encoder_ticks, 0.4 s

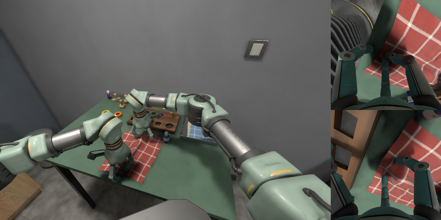R joints 88 11 -96 62 -127 102 54, 623 -87 18, 6 -9 -99, -82 57 -10, 104, tips 0 -109 129, 30 17 147, -33 15 146. L joints 81 21 -87 102 -132 110 71, 456 41 16, -4 -3 -100, 90 43 -5, 23, tips 0 8 146, 35 -20 147, -8 -6 147. Torso joints 261. Base. Head -19 35. Camera 111 -28 534, 78 -26 -57, -32 -95 0
3044,2178,959,2750,601,3214,2663,104,0,-109,129,30,17,147,-33,15,146,2964,2283,1064,3211,544,3305,2852,23,0,8,146,35,-20,147,-8,-6,147,261,0,0,2048,1835,2442

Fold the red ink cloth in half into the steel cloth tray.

3044,2176,956,2748,601,3215,2661,88,0,-109,129,18,10,147,-16,21,149,2964,2283,1063,3210,544,3305,2852,9,0,4,145,36,-21,147,-4,-3,144,261,0,0,2048,1835,2442
